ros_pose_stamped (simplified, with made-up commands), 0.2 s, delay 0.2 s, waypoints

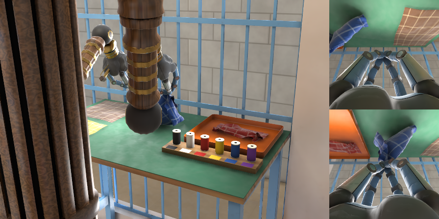R 663 45 168, 53 1 -85, 59 72 37, 0, tips 0 -5 180, 12 1 177, 1 9 180, -12 2 179. L 661 255 169, 54 1 -84, -61 70 -38, 10, tips 0 11 179, 10 -3 179, 0 -18 179, -11 -4 179. Base. Camera -643 -750 618, 80 50 -33, 52 -85 -2
right_pose: {position: {x: 0.6629, y: 0.0454, z: 0.1683}, orientation: {x: 0.360, y: 0.892, z: 0.107, w: 0.252}}
right_gripper: {position: 0.0000}
right_thumb: {thumb_x: 0.0000, thumb_y: -0.0048, thumb_z: 0.1799}
right_index: {index_x: 0.0121, index_y: 0.0010, index_z: 0.1771}
right_middle: {middle_x: 0.0007, middle_y: 0.0086, middle_z: 0.1802}
right_ring: {ring_x: -0.0115, ring_y: 0.0023, ring_z: 0.1793}
left_pose: {position: {x: 0.6607, y: 0.2554, z: 0.1692}, orientation: {x: -0.374, y: 0.885, z: -0.105, w: 0.258}}
left_gripper: {position: 0.0101}
left_thumb: {thumb_x: 0.0000, thumb_y: 0.0113, thumb_z: 0.1791}
left_index: {index_x: 0.0103, index_y: -0.0030, index_z: 0.1794}
left_middle: {middle_x: -0.0004, middle_y: -0.0185, middle_z: 0.1788}
left_ring: {ring_x: -0.0109, ring_y: -0.0036, ring_z: 0.1790}
base: {forward: 0.0000, left: 0.0000, turn_left: 0.000}

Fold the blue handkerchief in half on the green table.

right_pose: {position: {x: 0.6629, y: 0.0453, z: 0.1683}, orientation: {x: 0.360, y: 0.892, z: 0.107, w: 0.252}}
right_gripper: {position: 0.0004}
right_thumb: {thumb_x: 0.0000, thumb_y: 0.0228, thumb_z: 0.1605}
right_index: {index_x: -0.0192, index_y: -0.0005, index_z: 0.1535}
right_middle: {middle_x: -0.0005, middle_y: -0.0292, middle_z: 0.1497}
right_ring: {ring_x: 0.0253, ring_y: -0.0003, ring_z: 0.1513}
left_pose: {position: {x: 0.6617, y: 0.2527, z: 0.1613}, orientation: {x: -0.374, y: 0.886, z: -0.104, w: 0.254}}
left_gripper: {position: 0.0294}
left_thumb: {thumb_x: 0.0000, thumb_y: 0.0270, thumb_z: 0.1795}
left_index: {index_x: 0.0260, index_y: -0.0026, index_z: 0.1791}
left_middle: {middle_x: -0.0016, middle_y: -0.0255, middle_z: 0.1791}
left_ring: {ring_x: -0.0274, ring_y: -0.0034, ring_z: 0.1790}
base: {forward: 0.0002, left: 0.0000, turn_left: -0.001}
